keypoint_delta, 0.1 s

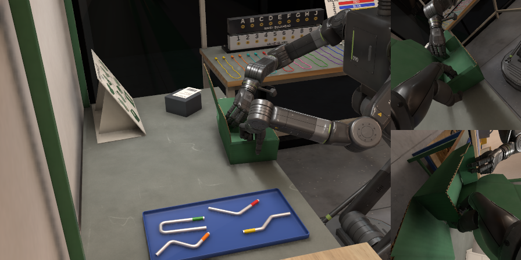R 103 757 1576, -58 82 -3, 3 -1 -100, 0, tips 15 38 123, 21 51 126, 5 50 123, -12 48 120, -27 53 109. L 162 736 1343, -2 99 11, 8 11 -99, 38, tips 16 -27 123, 23 -76 125, 6 -85 125, -10 -41 62, -21 -40 56. Base. Camera 1646, -3 44 90, 100 6 0

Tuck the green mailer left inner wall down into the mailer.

R499512501503502506503502497t504529486i497480491m500496498r500499499l500500500 L501505499499498512502501484t500492499i500511499m500505500r500499498l500500500 B500500500
